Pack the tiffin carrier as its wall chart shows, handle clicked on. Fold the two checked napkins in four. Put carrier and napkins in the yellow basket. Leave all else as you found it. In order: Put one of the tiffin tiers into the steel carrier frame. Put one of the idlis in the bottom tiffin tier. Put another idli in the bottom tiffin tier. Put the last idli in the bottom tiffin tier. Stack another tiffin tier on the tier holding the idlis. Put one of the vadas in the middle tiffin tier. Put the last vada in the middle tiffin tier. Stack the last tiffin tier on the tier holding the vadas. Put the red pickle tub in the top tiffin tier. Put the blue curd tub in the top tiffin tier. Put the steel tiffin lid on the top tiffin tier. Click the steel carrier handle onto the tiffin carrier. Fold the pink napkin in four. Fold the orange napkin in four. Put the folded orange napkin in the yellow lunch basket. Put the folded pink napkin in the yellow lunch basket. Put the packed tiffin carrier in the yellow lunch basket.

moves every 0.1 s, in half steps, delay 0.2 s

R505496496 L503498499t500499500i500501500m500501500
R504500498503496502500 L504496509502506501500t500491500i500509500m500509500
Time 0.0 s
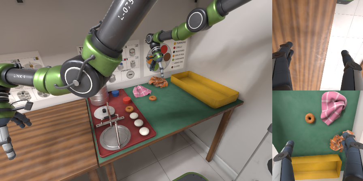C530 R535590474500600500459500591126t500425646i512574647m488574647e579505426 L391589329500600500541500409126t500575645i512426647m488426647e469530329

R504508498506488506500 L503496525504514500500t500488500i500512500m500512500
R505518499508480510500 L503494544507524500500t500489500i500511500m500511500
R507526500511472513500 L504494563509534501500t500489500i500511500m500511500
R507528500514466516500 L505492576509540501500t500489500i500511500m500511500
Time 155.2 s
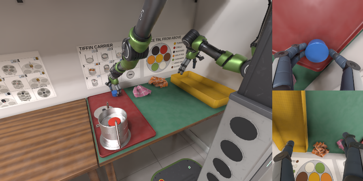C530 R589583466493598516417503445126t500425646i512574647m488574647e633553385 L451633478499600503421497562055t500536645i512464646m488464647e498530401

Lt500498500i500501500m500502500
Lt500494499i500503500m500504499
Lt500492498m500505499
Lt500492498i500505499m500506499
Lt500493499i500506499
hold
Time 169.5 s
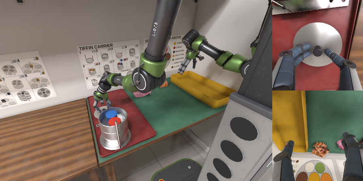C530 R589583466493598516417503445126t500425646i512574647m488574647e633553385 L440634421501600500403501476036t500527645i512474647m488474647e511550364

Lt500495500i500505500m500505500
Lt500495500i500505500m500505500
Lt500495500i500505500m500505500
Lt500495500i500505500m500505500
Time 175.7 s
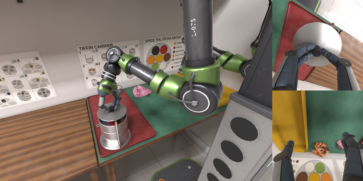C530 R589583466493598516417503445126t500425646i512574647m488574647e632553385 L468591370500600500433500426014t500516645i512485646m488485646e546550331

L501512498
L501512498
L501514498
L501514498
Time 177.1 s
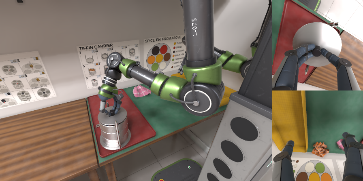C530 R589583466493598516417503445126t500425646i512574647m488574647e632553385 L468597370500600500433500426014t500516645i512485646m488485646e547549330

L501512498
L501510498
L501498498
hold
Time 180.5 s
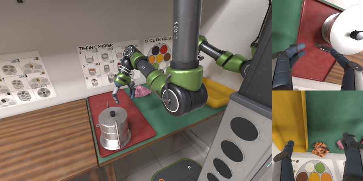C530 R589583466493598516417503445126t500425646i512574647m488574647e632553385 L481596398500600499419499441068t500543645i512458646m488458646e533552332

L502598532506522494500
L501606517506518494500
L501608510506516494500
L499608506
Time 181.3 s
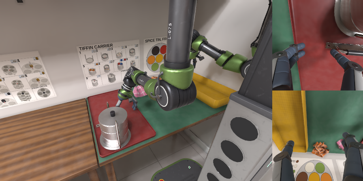C530 R589583466493598516417503445126t500425646i512574647m488574647e632553385 L482627411505600501408505462068t500543645i512458646m488458646e529553339

hold
hold
hold
hold
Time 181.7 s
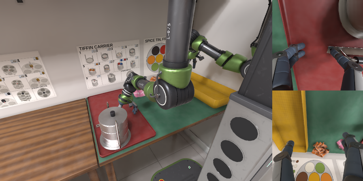C530 R589583466493598516417503445126t500425646i512574647m488574647e632553385 L482634411505600501407505462068t500543645i512458646m488458646e529553341

L503500499
L504502500
L505502499
L505504499
L505504499
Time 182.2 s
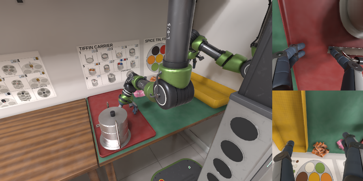C530 R589583466493598516417503445126t500425646i512574647m488574647e632553385 L482634411505600501407505462068t500543645i512458646m488458646e529553341

L504506498
L503508499
L501498498
L501498498
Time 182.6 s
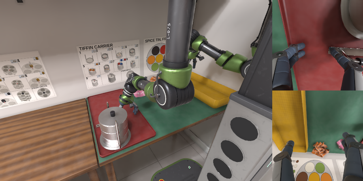C530 R589583466493598516417503445126t500425646i512574647m488574647e632553385 L483635411504600501407504462068t500543645i512458646m488458646e529553341

Lt500499501
hold
hold
hold
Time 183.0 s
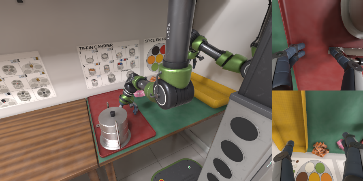C530 R589583466493598516417503445126t500425646i512574647m488574647e632553385 L483635411504600501407504462068t500543645i512458646m488458646e529553341

L502500501
L499500506
L494500513
L490500520
L487500525
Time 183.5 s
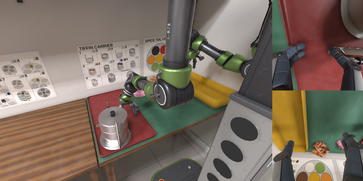C530 R589583466493598516417503445126t500425646i512574647m488574647e632553385 L483635411504600501407505462068t500543646i512458646m488458646e529553341

L485500528
L484500530
L484500530
L486500531t500501500
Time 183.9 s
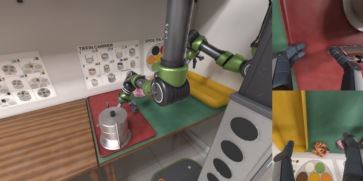C530 R589583466493598516417503445126t500425646i512574647m488574647e632553385 L480635416505600501407505462068t500543646i512458646m488458646e527553345

L486500531
L486500531
L484500530
L484500530
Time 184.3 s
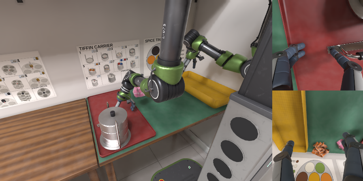C530 R589583466493598516417503445126t500425646i512574647m488574647e632553385 L478635421505600501407505462068t500543646i512458646m488458646e525553350

L484500530
L484500530t500500499
L485500528
L484500530
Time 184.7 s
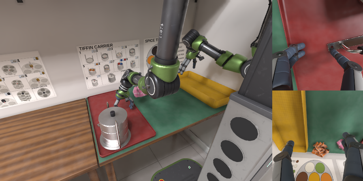C530 R589583466493598516417503445126t500425646i512574647m488574647e632553385 L475635426505600501407505462068t500544646i512458646m488458646e522553356

L485500528
L484498530
L487500529t500500501
L487500529
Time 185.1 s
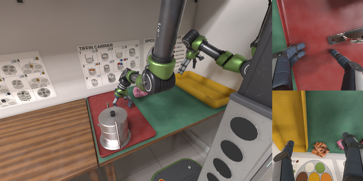C530 R589583466493598516417503445126t500425646i512574647m488574647e632553385 L473635431505600501407505462068t500543645i512458646m488458646e520552361

L487500529
L484500530
L484500530
L484500530
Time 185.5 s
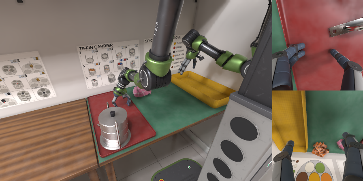C530 R589583466493598516417503445126t500425646i512574647m488574647e633553385 L470635436505600501407505462068t500544646i512458646m488458646e517550367

L485500528
L486500527
L489500522
L492502516
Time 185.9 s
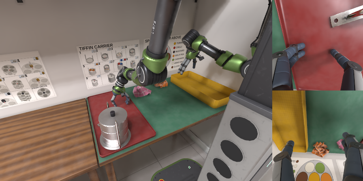C530 R589583466493598516417503445126t500425646i512574647m488574647e633553385 L467635441505600501407505462068t500543646i512458646m488458646e514549373

hold
hold
hold
hold
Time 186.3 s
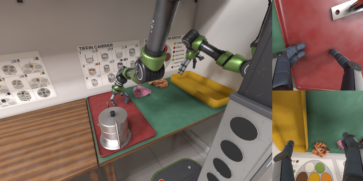C530 R589583466493598516417503445126t500425646i512574647m488574647e633553385 L466636444505600501407505462068t500543646i512458646m488458646e513547377

L500482493t500494500i500506500m500506500
L497462486t500488500i500512500m500512500
L491446473502504501500t500488500i500512500m500512500
L487440464502510501500t500497499i500502500m500502500
L485448460501520503500t500492498i500506499m500506499
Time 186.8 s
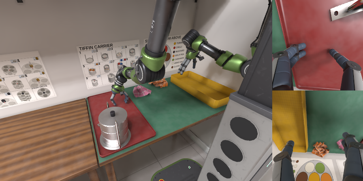C530 R589583466493598516417503445126t500425646i512574647m488574647e633553385 L466634444505600501407505462059t500539646i512463646m488463647e513548375

L483458459501532503500t500497500i500502500m500502500
L481470458501538503500t500491499i500507499m500507499
L480476455501542503500t500501501i500501501m500501501
L480480453500542504500
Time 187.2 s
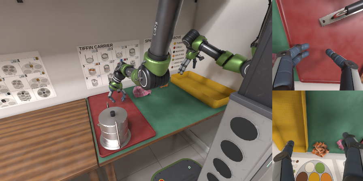C530 R589583466493598516417503445126t500425646i512574647m488574647e633553385 L463625438504600501404504472042t500529645i512470646m488470646e516550366

L480480453500544504500
L480480453500544504500i500499500
L480480453501542503500
L482482454501542503500
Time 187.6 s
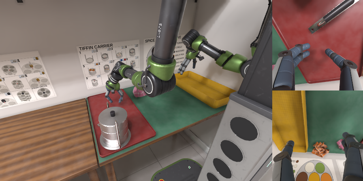C530 R589583466493598516417503445126t500425646i512574647m488574647e632553385 L460621430502600501400502496042t500530646i512471647m488471647e520552357

L483484452501542503500
L484488446501544503500
L485492440501544503500
L487496433501544503500
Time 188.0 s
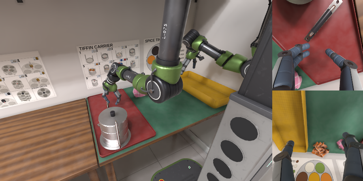C530 R589583466493598516417503445126t500425646i512574647m488574647e632553385 L456619423501600500402501520042t500530646i512471647m488471647e524553350

L490498433501542503500
L492500441501534503500
L494500456502526501500
L497500475
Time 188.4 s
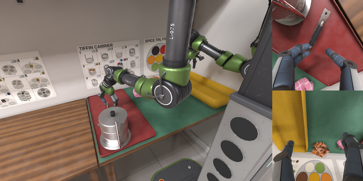C530 R589583466493598516417503445126t500425646i512574647m488574647e632553385 L454618413500600500410500544042t500530646i512471647m488471647e530553343

hold
hold
hold
hold
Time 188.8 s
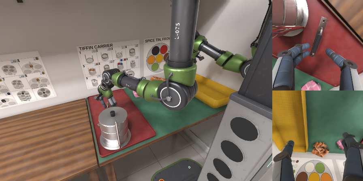C530 R589583466493598516417503445126t500425646i512574647m488574647e632553385 L453618407500600501416500554042t500530646i512471647m488471647e533553341

L502506497
L501516494497500501500
L501530494
L501538494
L501542494
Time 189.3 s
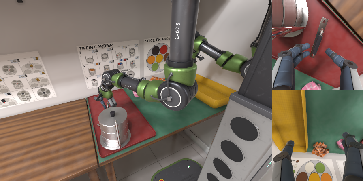C530 R589583466493598516417503445126t500425646i512574647m488574647e632553385 L453619407500600500416500554042t500530646i512471647m488471647e533553341

L501542494
L503534495
L502526497
hold
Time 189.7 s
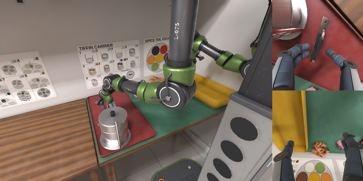C530 R589583466493598516417503445126t500425646i512574647m488574647e632553385 L453626406500600500416500554042t500530646i512471647m488471647e532553341

hold
hold
hold
Lt500496500i500504500m500505500
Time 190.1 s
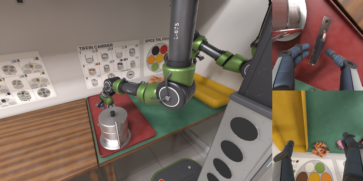C530 R589583466493598516417503445126t500425646i512574647m488574647e632553385 L453629406500600500416500554042t500530646i512471647m488471647e532553342

Lt500495500i500505500m500506500
Lt500495500i500505500m500506500
Lt500495500i500505500m500506500
Lt500495500i500505500m500506500
Lt500495500i500505500m500506500
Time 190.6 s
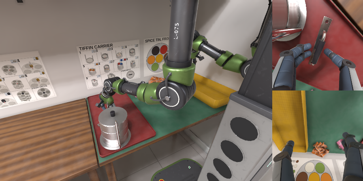C530 R589583466493598516417503445126t500425646i512574647m488574647e632553385 L453629406500600500416500554032t500525646i512476647m488477647e532553342

Lt500495500i500505500m500506500
Lt500495500i500505500m500506500
Lt500495500i500505500m500506500
Lt500495500i500505500m500506499
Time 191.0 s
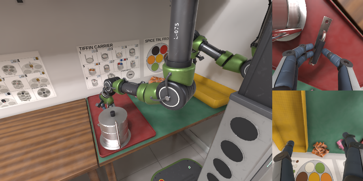C530 R589583466493598516417503445126t500425646i512574647m488574647e632553385 L453629406500600500416500554020t500519646i512481647m488483647e532553342

Lt500495500i500505500m500502499
Lt500500499i500505500
Li500505500
Lt500494498i500504499m500504499
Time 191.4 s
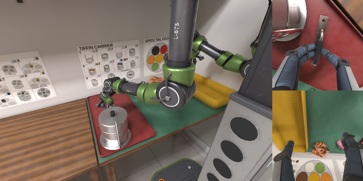C530 R589583466493598516417503445126t500425646i512574647m488574647e632553385 L453629406500600500416500554011t500515646i512487647m488487647e532553342

Lt500481493i500511495m500513495
Lt500471485i500518490m500521490
Lt500474484i500521488m500522488
Lt500481488i500517491m500517491
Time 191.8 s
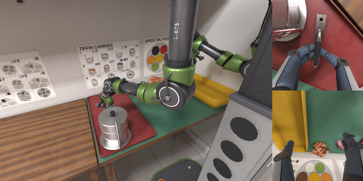C530 R589583466493598516417503445126t500425646i512574647m488574647e632553385 L453629406500600500416500554000t500506642i512494645m488493645e532553342

Lt500484491
Li500514493m500514493
Li500514493m500514493
Lm500515493
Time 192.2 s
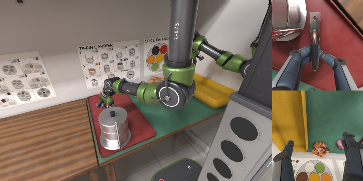C530 R589583466493598516417503445126t500425646i512574647m488574647e632553385 L453629406500600500416500554000t500499639i512498642m488498642e532553342

Li500515492
Lt500485490m500516492
Lt500484490i500515492
hold
hold
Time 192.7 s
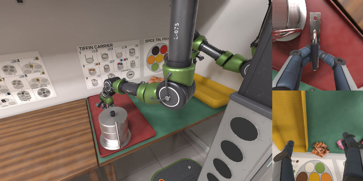C530 R589583466493598516417503445126t500425646i512574647m488574647e632553385 L453629406500600500416500554000t500499639i512498643m488498643e532553342

Li500516492
hold
Lm500516491
hold
